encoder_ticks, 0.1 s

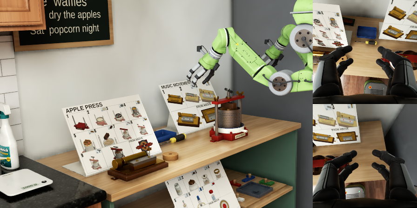R joints 13 -21 89 69 46 -119 124, 580 -286 333, 64 -4 -77, -7 -100 0, 35, tips 18 -26 146, 18 25 147, -18 26 147, -18 -25 147. L joints 12 -27 96 65 43 -115 122, 574 279 334, 64 4 -77, 7 -100 0, 60, tips 18 38 147, 18 -38 147, -18 -38 147, -18 39 147. Torso joints 815. Base. Camera -688 1732 592, 71 -67 -19, -69 -72 -4
2195,1806,3057,2829,2573,694,3459,35,18,-26,146,18,25,147,-18,26,147,-18,-25,147,2185,1736,3144,2782,2541,741,3439,60,18,38,147,18,-38,147,-18,-38,147,-18,39,147,815,0,0,2048

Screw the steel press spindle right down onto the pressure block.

done
